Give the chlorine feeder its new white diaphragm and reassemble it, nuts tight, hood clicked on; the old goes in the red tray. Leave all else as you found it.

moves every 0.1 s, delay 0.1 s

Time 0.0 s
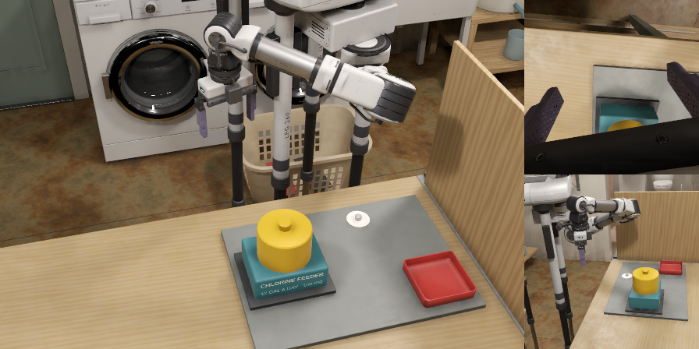C541 R479717542500600499584500554110e563686524

hold
B500499500
B499495500
B497490500
B495484500
B494479501
B493475501
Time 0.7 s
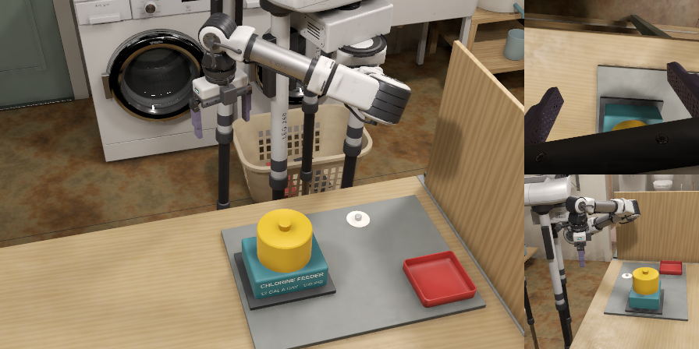C541 R475716541500600499584500554110e559686523

B491471500
B490468500
B490465501
B489462501
B488459501
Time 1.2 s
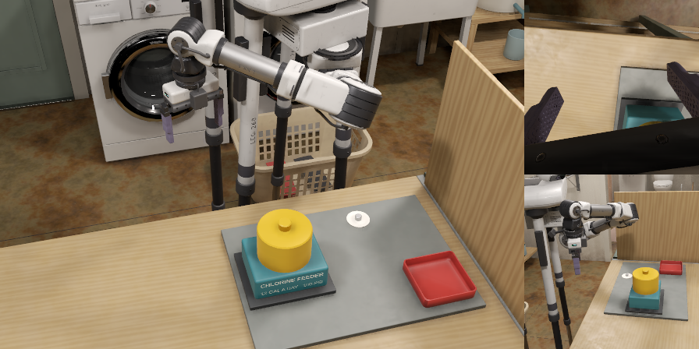C541 R459716537500600499584500554110e543686519

B488458501
B488458501
B487458501
B487458501
B488458500
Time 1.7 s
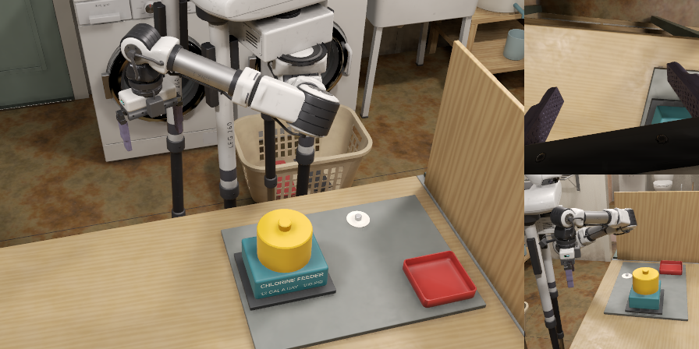C541 R437717530500600499584500554110e521686512

B489460500
B489462501
B490466501
B491469501
B492473500
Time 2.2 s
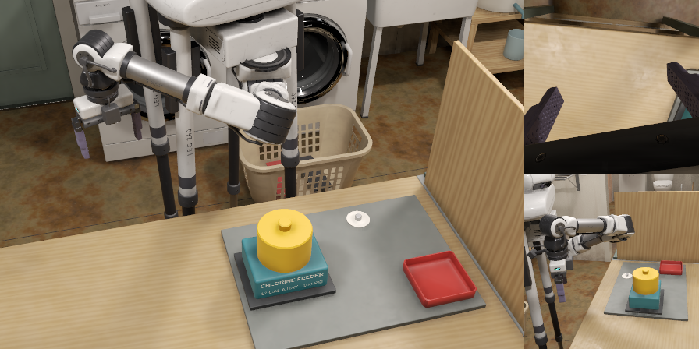C541 R416717523500600499584500555110e500686506

B493477500
B494481500
B496486501
B498491501
hold
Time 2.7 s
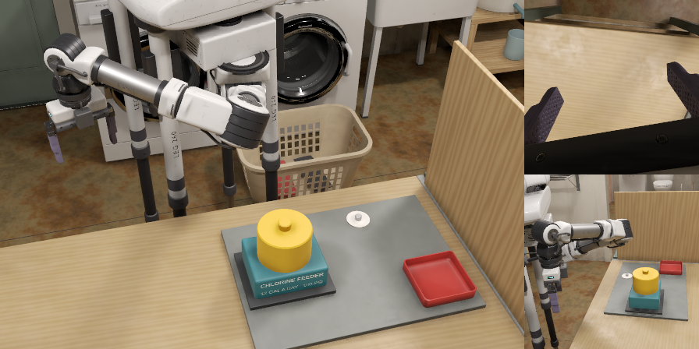C541 R404717520501600499584500555110e488686503

hold
hold
hold
hold
R511501496500503500460
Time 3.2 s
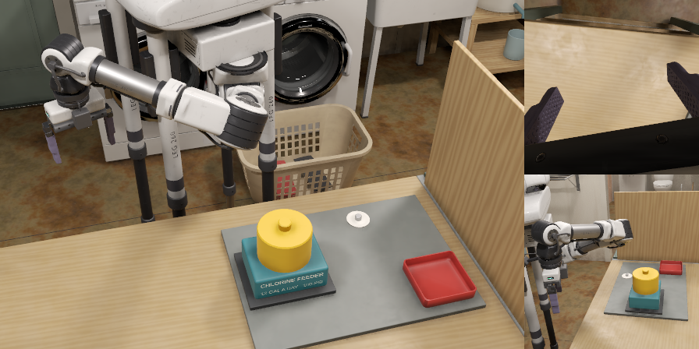C541 R403716520500600499584500555110e487686502

R524501491500505500460
R537502486500506500460
R546503483500506500500e547508504
R550504481500506500460e554503511
R551503481500506500460e556499517
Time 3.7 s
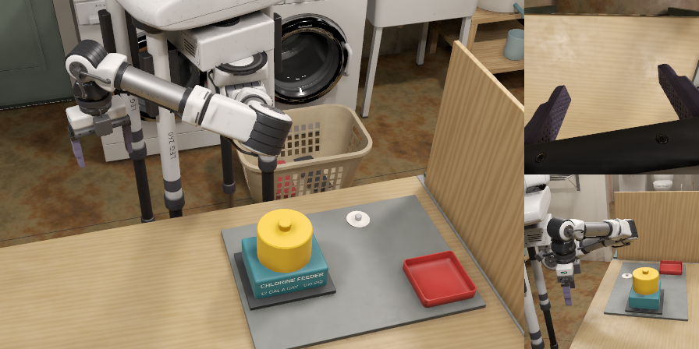C541 R418718514500600499588500547086e502690503

R551503482500506500473e553501520
R552503481500506499500e551501524
R552504481500506499500e548503526
R551503481500505499500e545501529
R551503481500506500500e541503530
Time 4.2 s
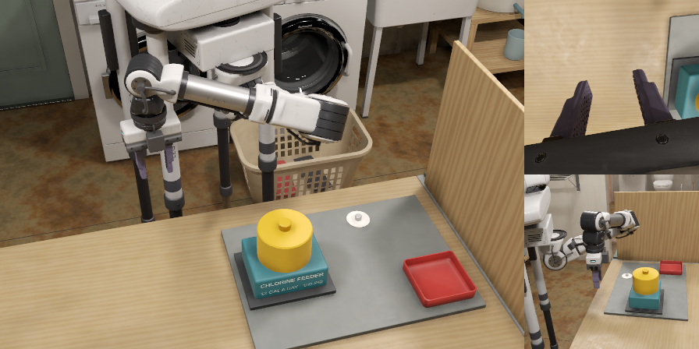C541 R449720503500600499593500536044e536691518

R551504481500506500500e537502532
R551504481500506499500e534500534
R551503481500506499500e529495536
R551503481500506500500e526499533
R552504481500506500500e522499532
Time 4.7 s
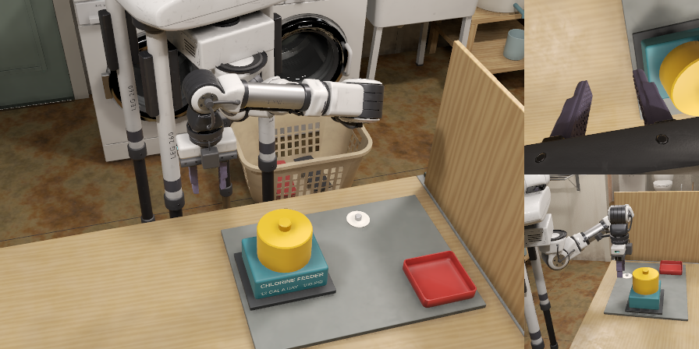C541 R474721494500600500597500526044e551691533

R552505481500506499500e519504527
R550504481500506499500e515501525
R548508482500506500500e512499523
R544512484499506500500e511506517
R528517489499506499500
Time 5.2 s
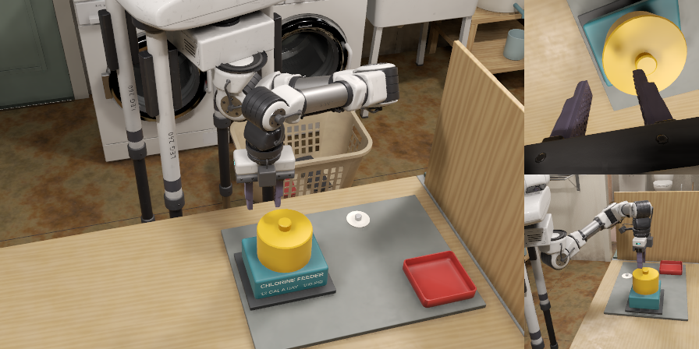C541 R502724485500600501599500515044e561692548

R512520495500505499500
R502513499
R500504500500501500500
hold
hold
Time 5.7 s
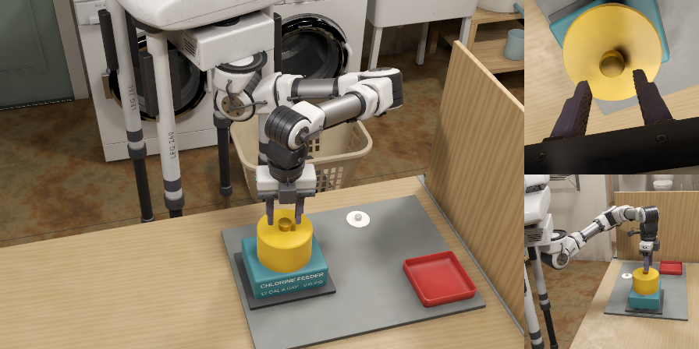C541 R510731482500600500600500508044e563697550

R500501505
R501503509
R502508508e504500510
R501511505e502497508
R500513502e501495507
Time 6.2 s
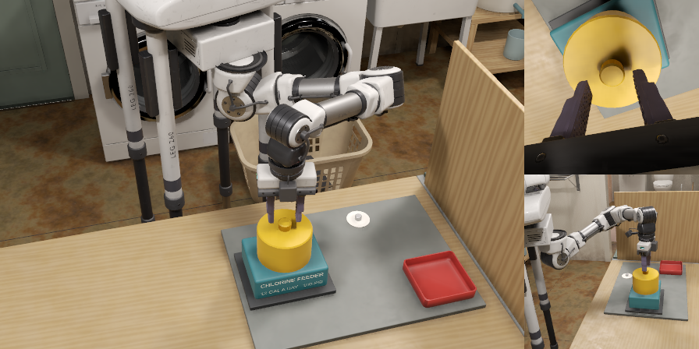C541 R510733484500600500600500508044e565697552

R500512500e501495506
R500508500
hold
hold
R500500500499500500468
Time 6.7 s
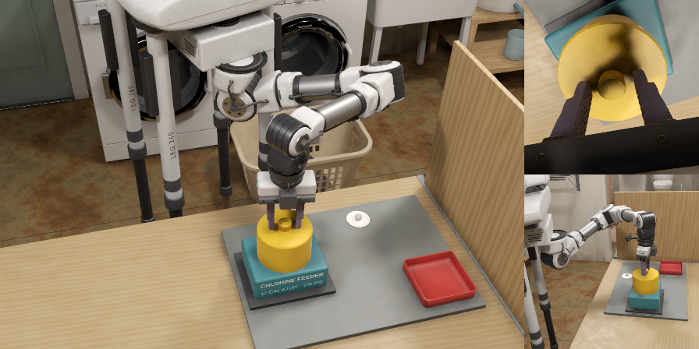C541 R510738485500600500600500508044e565696554

hold
R500500500500500500500
hold
hold
hold
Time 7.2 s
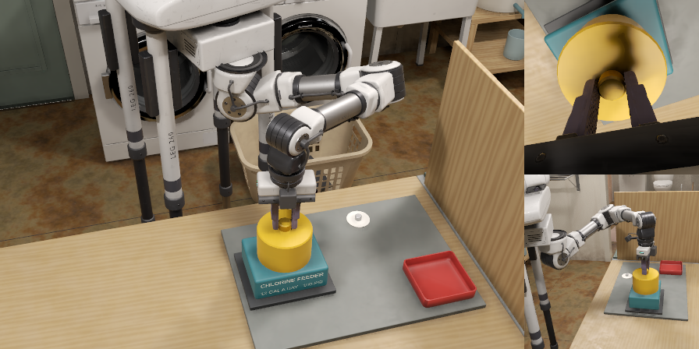C541 R510738485500600500600500508026e565696555

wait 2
R500494500
R500486500500499500500
R500474500500498500500
R500465500500496500500
R500461500500495500500
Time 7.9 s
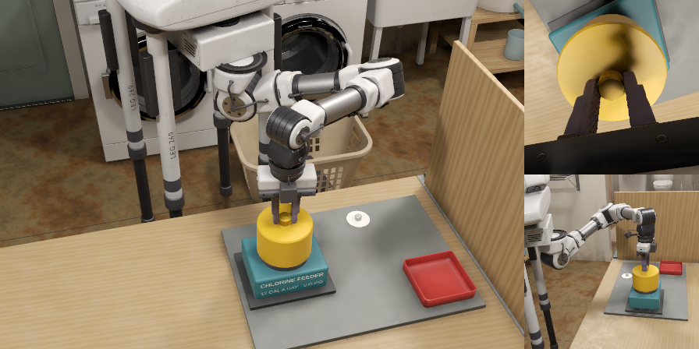C541 R510732485500600500600500509026e564693555

R502464500500495500500
R508475499500496500500
R517487497500496500500
R532495493500495500500
R545500490500495500500e506504512
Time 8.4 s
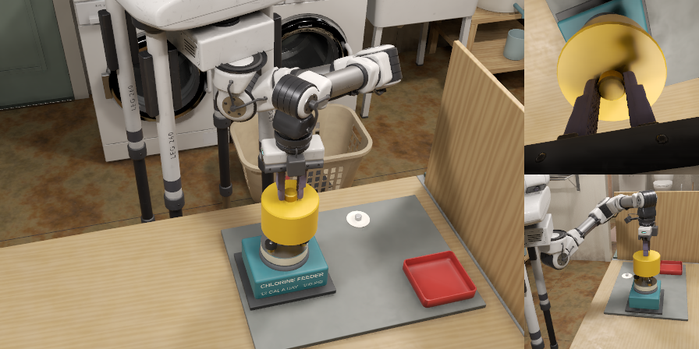C541 R514716484500600500598500518026e561687556

R552506490500495500500
R553512490500495499500
R550520490500496499500
R546528491500496499500
R540536492500495500500
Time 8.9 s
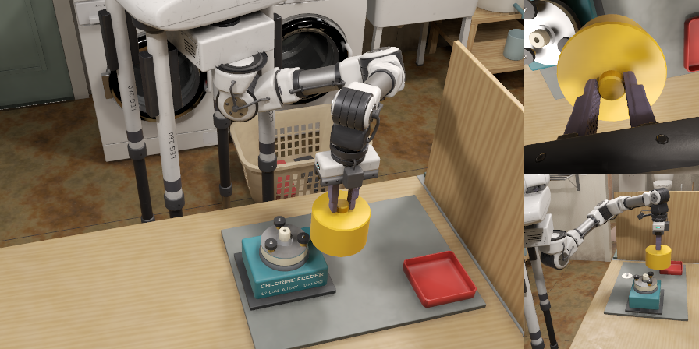C541 R540721479500600500596500526026e565692561

R534542493500495500500
R525548494499496499500
R517550496499496499500
R509545498500495500500
R504536499500496500500
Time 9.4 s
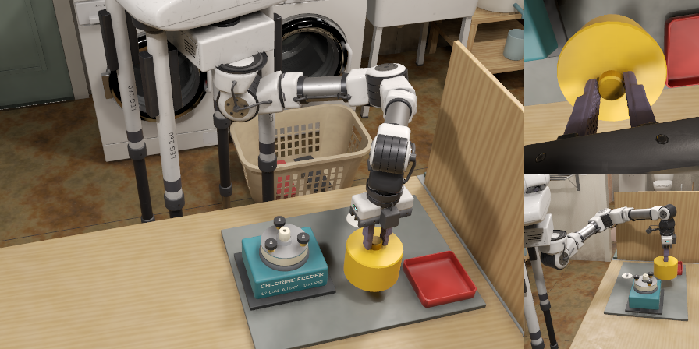C541 R557744476500600500594500535026e570705563

R501524500500498500500
R500514500
R499507500500499500500
hold
hold
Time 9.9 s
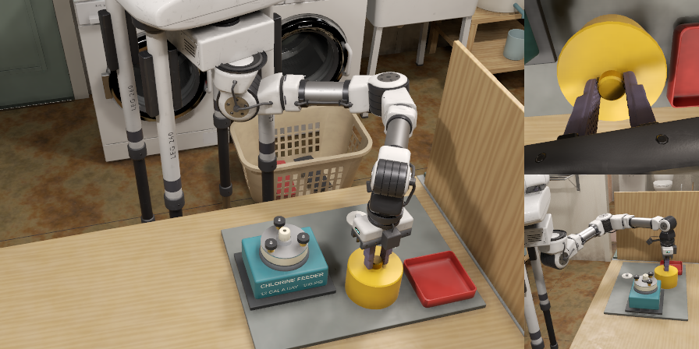C541 R558755476500600500592500539026e571710564

R500501500
R500500500500500500518
hold
hold
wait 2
R500499500
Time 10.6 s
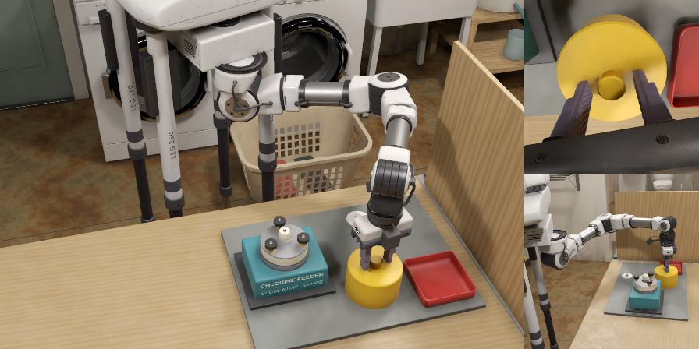C541 R558756476500600500592500539044e571710564

hold
hold
hold
R500491500500503500486
R499482500500507500500
R495481501500510500500
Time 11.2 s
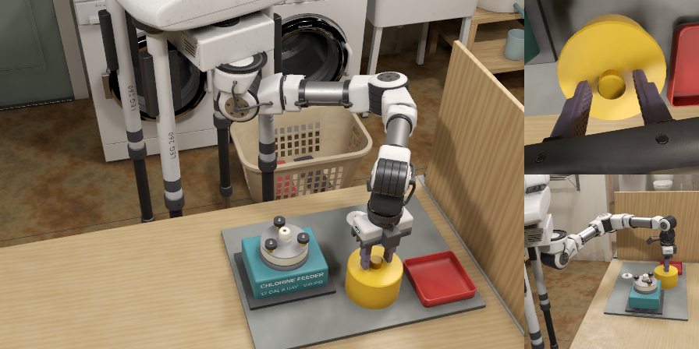C541 R558754476500600500593500537044e571709564

R488485502500511500500
R476485504500511500500
R465483507500511500500
R457482508500512500500
R454483508500512500500
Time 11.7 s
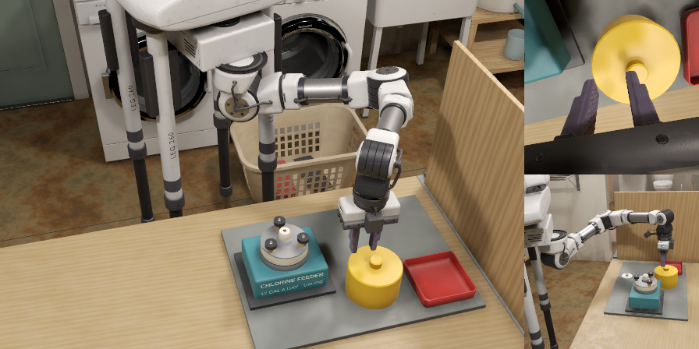C541 R548744478500600499598500518030e570705563

R453484508500512500500
R454485509500512500500
R461489507501511501500
R471494505501511501500
R484504503500512500500
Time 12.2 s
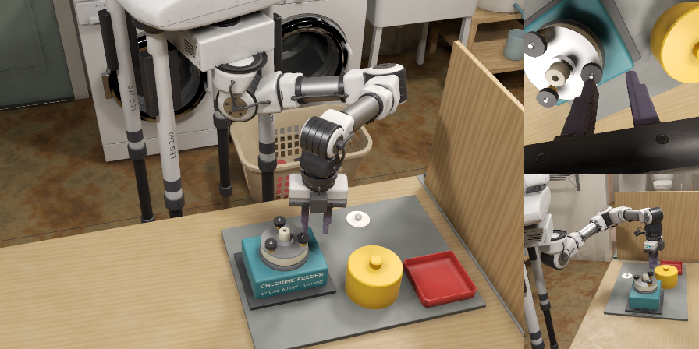C541 R524736482501600500600499496030e567700558

R494510501500511500500
R499508500500507501500
hold
hold
hold
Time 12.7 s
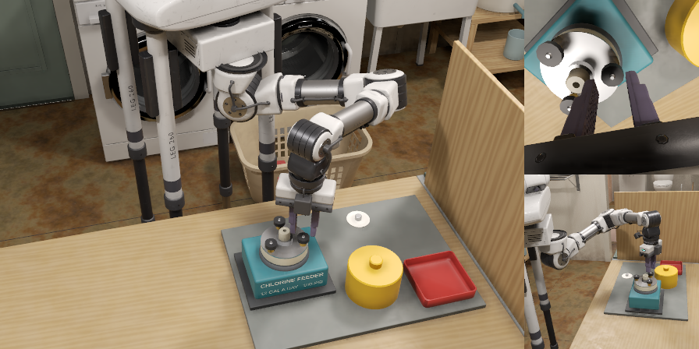C541 R520739482500600500598500480030e567702556

R500506500500505500500
R500511500500511500500
R500513499500514500500
R500512500500513500500
R500507500500508500500
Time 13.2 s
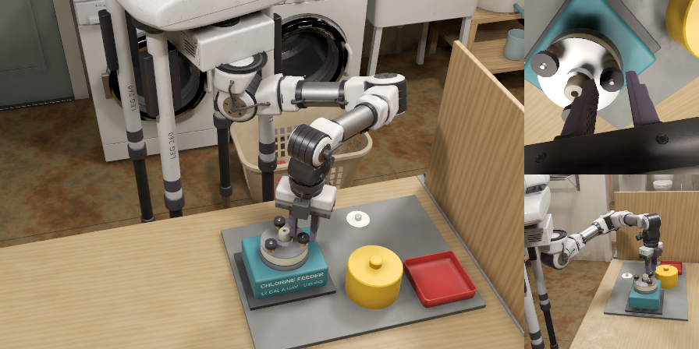C541 R520743482500600500595500468030e568705556

hold
R500500500
R500500500500500500480
hold
hold
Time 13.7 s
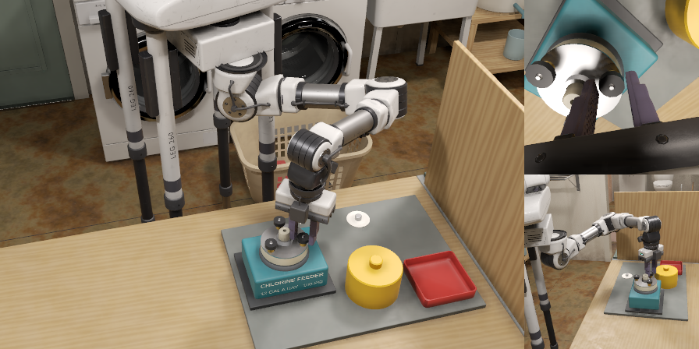C541 R520744482500600500592500461029e568707556

hold
hold
hold
R500500500500477500500
R500500500500454500500e498483505
R500500500500445500500
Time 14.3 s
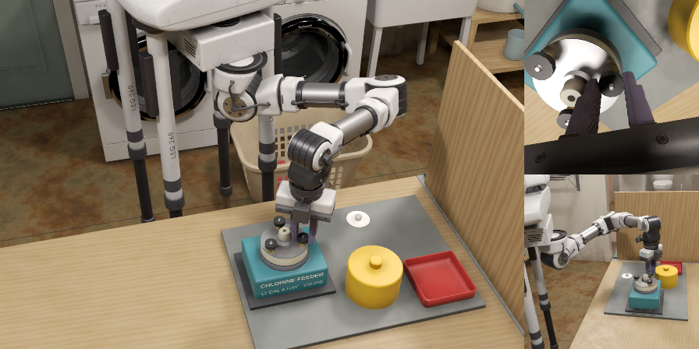C541 R520744482500600500599500483024e568706556

R500500500501445500500
R500500500501445500500
R499500500501444500500
R499500500500444500500
R499500500500445500500
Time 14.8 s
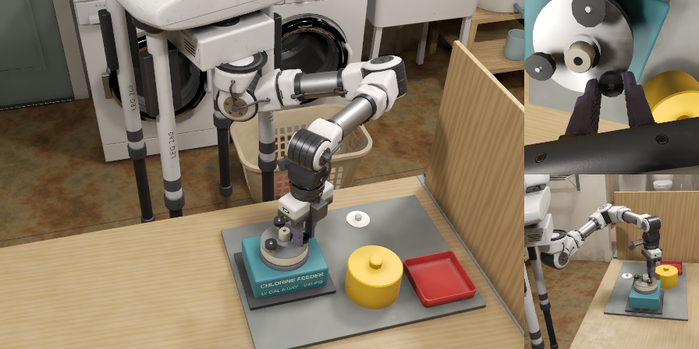C541 R520744482500600500564500577024e567696559

R499500500501445501500e498494502
R499500500501445501500e500500500
R499500500500445501500e501504498
R499500500500445500500
R499500499501445501500e500502499
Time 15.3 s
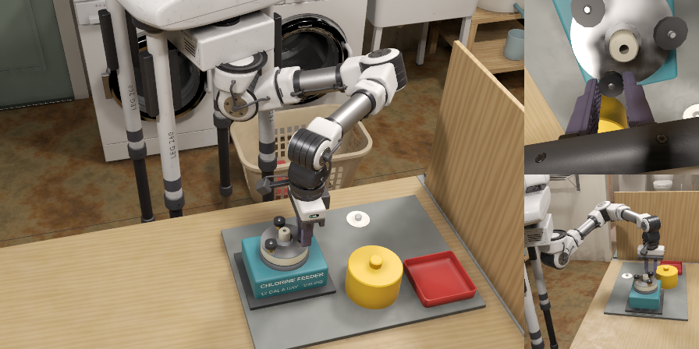C541 R520744482500600499467501594024e566692560

R499500499501445501500e500502499
R499500499500445501500e501505498
R499500499500444501500e500500499
R499500499500444501500e500501499
R499500499500445501500e500501499
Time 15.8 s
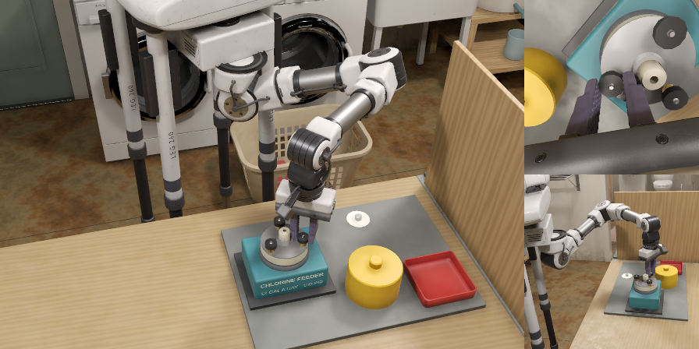C541 R520744482501600500402501519024e565692560

R499500499500445501500e501504498
R500500499500445501500e501502500
R500500499500445501500e499498500
R500500499500444501500e500502499
R500500499500444501500e500502499
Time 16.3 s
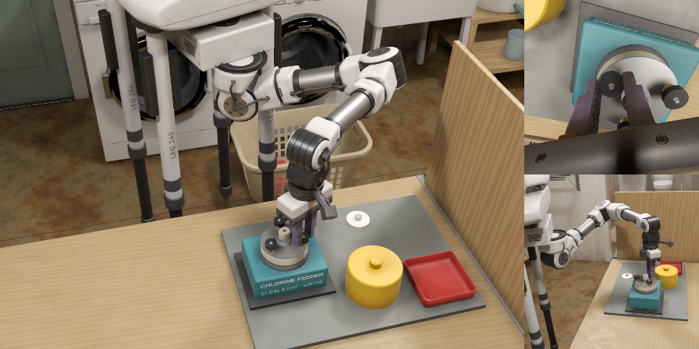C541 R520744482501600500441500419024e565692560

R500500499500445501500e501504499
R500500499500445501500
R500500499500445501500e501501501
R500500499500445500500e500500500
R500500500500448500510
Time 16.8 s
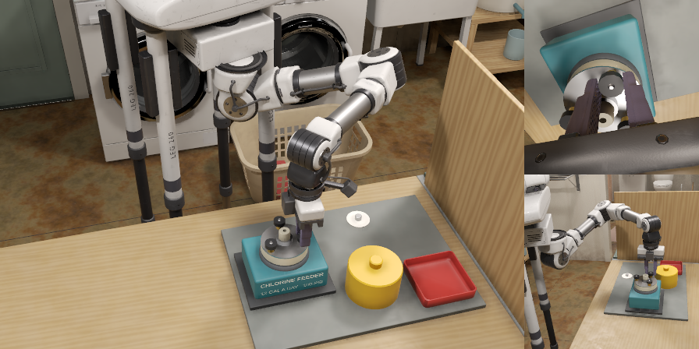C541 R520744482500600500530500405024e565692560

R500500500500467500505
hold
hold
R500500500500500500500
hold
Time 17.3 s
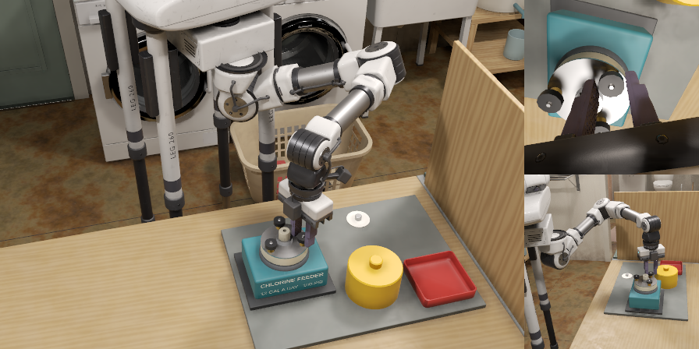C541 R520744482500600500564499424029e564688561

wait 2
R500500500500523500500
R500500500500546500500e507519496
R500500500500555500500
R500500500500555500500
R500500500499555500500
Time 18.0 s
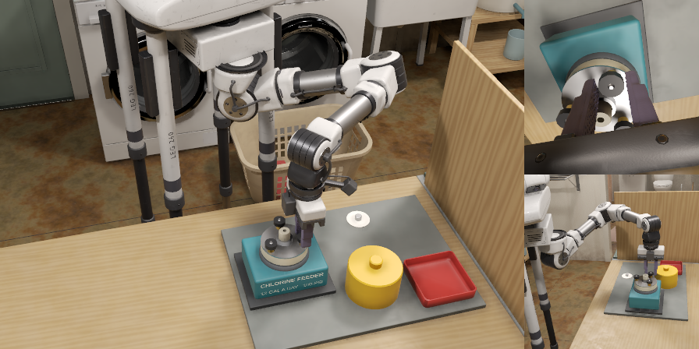C541 R520744482500600500516500401029e566694559

R500501500499555500500e504520494
R500500500499555499500
R500500500500555499500e500503498
R500500500500556500500
R500500500500556500500e501504499
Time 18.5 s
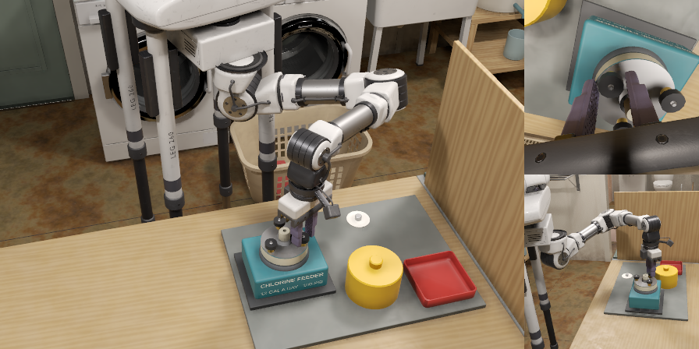C541 R520744482500600500423500436029e568702557

R500500500499555500500e500497502
R500500500499555500500
R500500500500555500500e500500500
R500501500500555500500e499497500
R500500500499555499500
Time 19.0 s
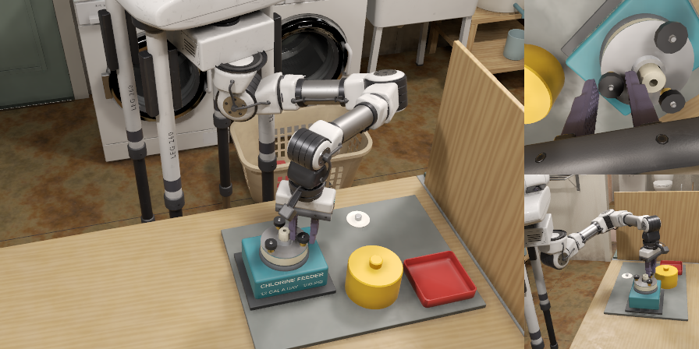C541 R520744482500600500406500534029e568703557

R500500500499555500500e500499501
R500500500500555500500
R500499500500555500500e499497500
R500500500500556500500e499495501
R500500500499556499500
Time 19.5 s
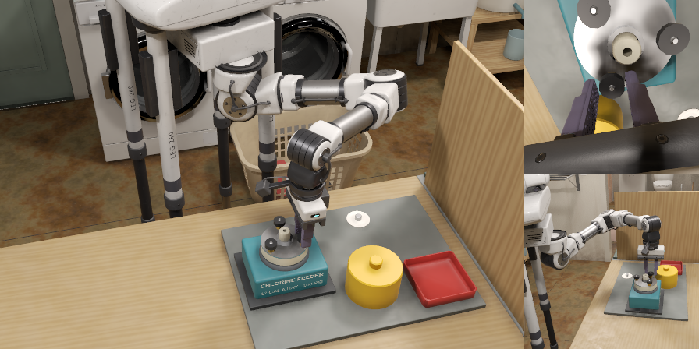C541 R520744482500600500481500598029e568703557

R500500500499555500500e500500500
R500500500500555500500e500499500
R500500500500555499500e500501499
R500500500500555500500e500498501
R500500500500555500500
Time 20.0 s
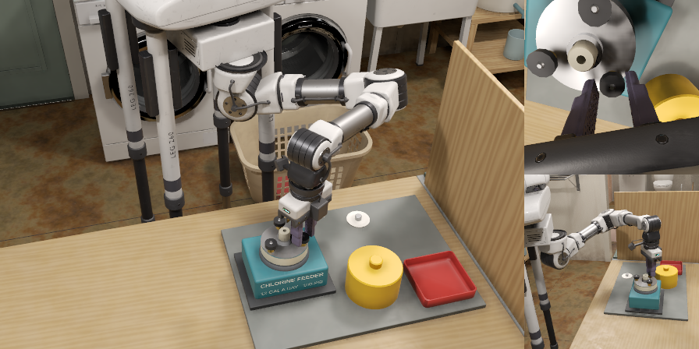C541 R520744482500600500575500566029e568703557

R500500500499555500500
R500501500499553500500
R500500500500547499480
R500500500500531499500
R500500500500515500500
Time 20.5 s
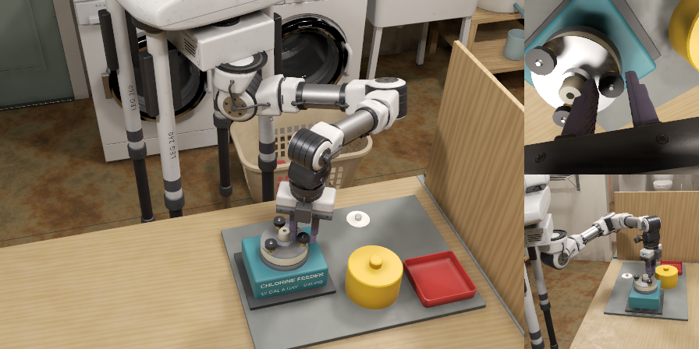C541 R520744482500600500597500474029e568708555

R500500500500505500500
hold
hold
hold
hold
R500500500500477500500
